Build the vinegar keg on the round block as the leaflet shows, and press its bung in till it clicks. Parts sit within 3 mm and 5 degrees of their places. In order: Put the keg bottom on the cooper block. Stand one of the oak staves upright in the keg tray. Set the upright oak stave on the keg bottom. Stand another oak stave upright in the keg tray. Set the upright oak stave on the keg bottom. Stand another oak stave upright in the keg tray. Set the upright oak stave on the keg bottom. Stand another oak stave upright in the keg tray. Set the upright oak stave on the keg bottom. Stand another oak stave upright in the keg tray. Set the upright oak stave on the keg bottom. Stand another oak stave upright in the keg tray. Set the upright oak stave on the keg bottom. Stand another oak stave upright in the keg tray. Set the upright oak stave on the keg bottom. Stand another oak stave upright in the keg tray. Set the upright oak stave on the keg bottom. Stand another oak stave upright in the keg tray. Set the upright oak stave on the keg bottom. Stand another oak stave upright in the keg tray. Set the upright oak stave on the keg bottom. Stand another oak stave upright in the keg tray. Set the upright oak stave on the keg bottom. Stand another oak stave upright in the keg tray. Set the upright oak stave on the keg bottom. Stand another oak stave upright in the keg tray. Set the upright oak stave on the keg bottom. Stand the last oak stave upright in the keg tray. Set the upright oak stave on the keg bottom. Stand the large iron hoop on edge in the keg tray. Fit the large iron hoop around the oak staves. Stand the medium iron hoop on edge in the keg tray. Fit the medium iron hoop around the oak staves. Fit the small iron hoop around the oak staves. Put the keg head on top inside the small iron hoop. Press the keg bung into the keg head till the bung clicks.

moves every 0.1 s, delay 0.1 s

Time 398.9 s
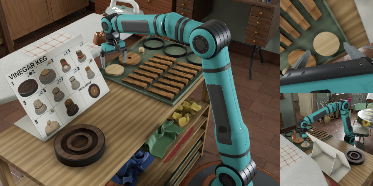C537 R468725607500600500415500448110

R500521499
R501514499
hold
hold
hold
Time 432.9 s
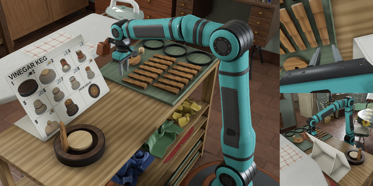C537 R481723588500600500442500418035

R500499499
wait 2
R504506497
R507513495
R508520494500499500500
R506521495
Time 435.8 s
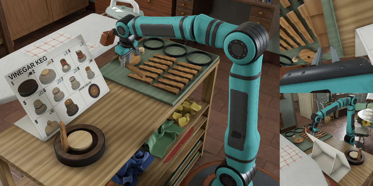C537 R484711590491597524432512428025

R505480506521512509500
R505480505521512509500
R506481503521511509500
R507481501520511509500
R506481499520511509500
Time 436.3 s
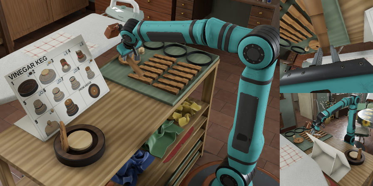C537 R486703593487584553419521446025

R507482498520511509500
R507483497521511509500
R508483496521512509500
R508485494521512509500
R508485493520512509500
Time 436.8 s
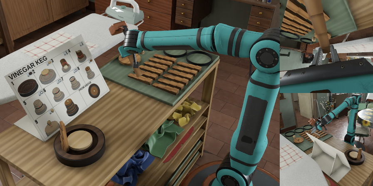C537 R488697592488564576409523466025

R508486491520512509500
R508487490520512509500
R507489489521512509500
R507490488521512509500
R507491487521512509500
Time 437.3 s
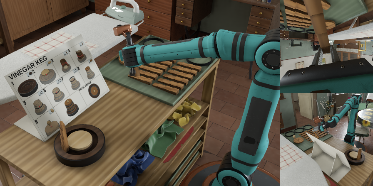C537 R491692588496539592402518488025

R507493485521511509500
R507497485520512509500
R506502484520512509500
R505512486518511508500
R504521487516509506500
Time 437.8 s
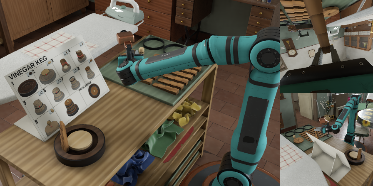C537 R494691583508511599400506507025

R503528492511506504500
R502528495
R502520499
R502511500500501500500
hold
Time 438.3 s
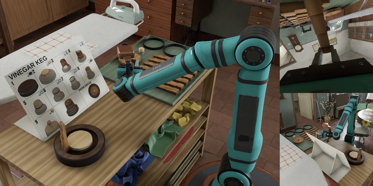C537 R494701580514499599401500514025

hold
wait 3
R501502500
R502505500
R502506500
R502503500500500500523
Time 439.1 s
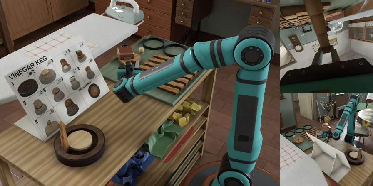C537 R494702580515500599401500515025

hold
hold
hold
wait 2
R500499499495496496500
R500500500489490492500
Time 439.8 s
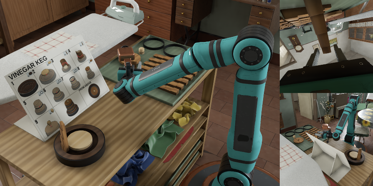C537 R495703580515500599401500515048

R500500500481484486500
R501501500475479482500
R500501499472475480500
R500501499471474479500
R499500498472474480500
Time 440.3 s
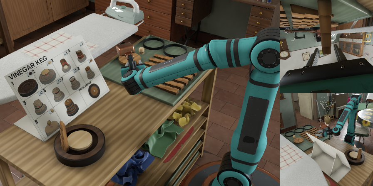C537 R494704581497524597402520492048

R499500498474476482500
R499499498476478484500
R499499498477479485500
R499499498478479485500
R500498499478479484500
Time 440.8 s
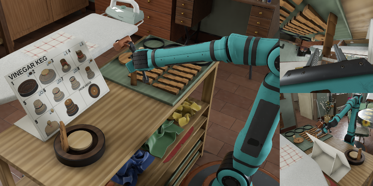C537 R494705580480560577419534453048

R500499499477479483500
R500499498475478482500
R500500497473476481500
R500500497470474479500
R501500497470473479500
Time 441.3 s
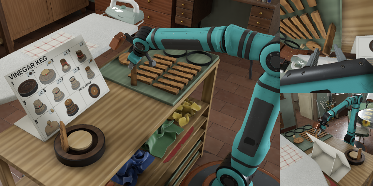C537 R494705580479586547445529422048

R500500498471474479500
R501500498475478482500
R502499498480483486500
R502499498486489490500
hold
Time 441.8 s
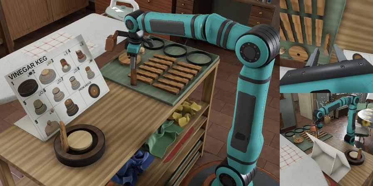C537 R494706579495600507480506402048

R501499499497498497460
R501499499499500499460
R501499499500500500466
hold
R501499499500500500500
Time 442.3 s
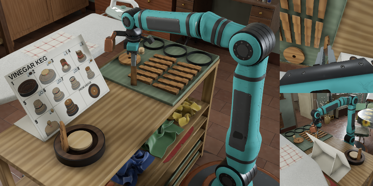C537 R494705579500600500485500401010

hold
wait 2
R501486500
R500471499
R497453495500502500500
R493445488500504500500
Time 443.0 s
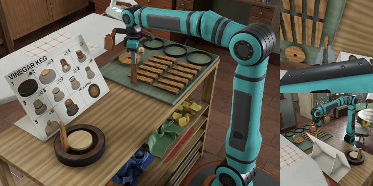C537 R494701579500600500485500401010

R484453472500510500500
R474468456500516500500
R466483443500520500500
R463492438500522500500
R462497436500523500500
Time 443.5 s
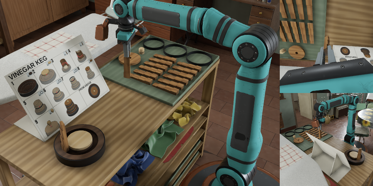C537 R485686565500600500468500405010

R462499436500524501500
R462500436499524501500
R462500436499523501500
R462499436499523501500
R462499436500523500500
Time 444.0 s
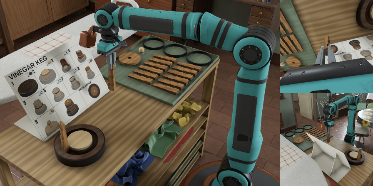C537 R469686540500600500439500421010

R462499436500524500500
R462500435500524500500
R462500436499523501500
R463500436499523501500
R463500436499523501500
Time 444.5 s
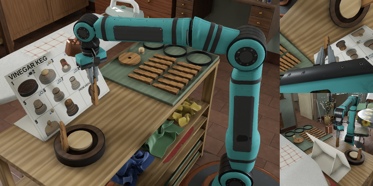C537 R453686514500600501416501445010

R462500436499524500500
R462499437499523500500
R464500439499522500500
R469502446500518501500
R474505454500514501500
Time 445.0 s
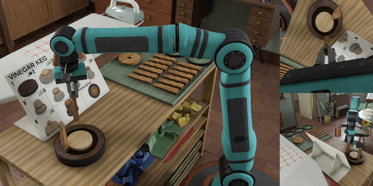C537 R438687489500600500403501475010

R480508463500509501500
R484511470499505500500
R487513475
R489513478
R493509485
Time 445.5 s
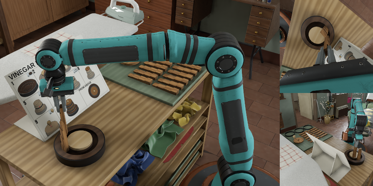C537 R429691475500600500401500486010

hold
hold
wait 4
R502498501
hold
hold
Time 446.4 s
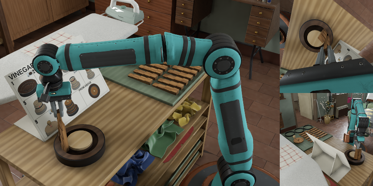C537 R428693472500600500401500486010

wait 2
R502500499
R502502499
R503504498
R503504497
R503505497
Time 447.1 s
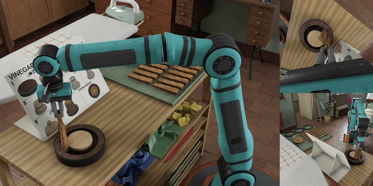C537 R428694472500600500401500486010

R503505497
R502505497
R502505498
R502506498
R502506499
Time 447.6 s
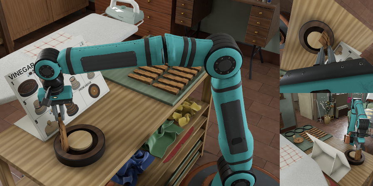C537 R428696470500600500401500486010

R502506499
R502506500
R502506500
R501506500
R501506500
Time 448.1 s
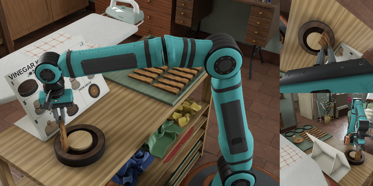C537 R429700470500600500401500486010

hold
hold
R501498500
hold
hold
